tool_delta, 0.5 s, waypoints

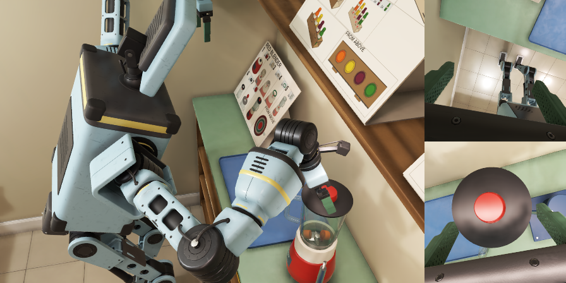R 259 748 674, 42 90 6, 15 0 -99, 110. L -43 637 1331, 0 100 0, 28 0 -96, 110. Base. Camera 1889, -1 65 76, 100 1 0

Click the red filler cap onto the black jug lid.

R421529444500500500500 L499500500 B500500500
